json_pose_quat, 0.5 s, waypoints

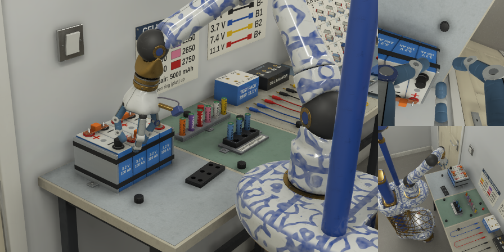R 463 191 164, 17 8 -98, 15 98 11, 39, tips 0 -27 147, 24 13 146, -24 14 147. Base. Camera -502 1179 853, 57 -70 -43, -77 -63 2
{"arm": {"position": [0.463, 0.191, 0.164], "rotation": [0.084, 0.079, 0.992, 0.047], "gripper": 0.039, "thumb": [0.000, -0.027, 0.147], "index": [0.024, 0.013, 0.146], "middle": [-0.024, 0.014, 0.147]}, "base": [0.000, 0.000, 0.000]}

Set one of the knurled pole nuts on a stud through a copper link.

{"arm": {"position": [0.446, 0.196, 0.047], "rotation": [0.003, -0.070, 0.998, 0.002], "index": [0.024, 0.014, 0.146], "middle": [-0.025, 0.015, 0.147]}}
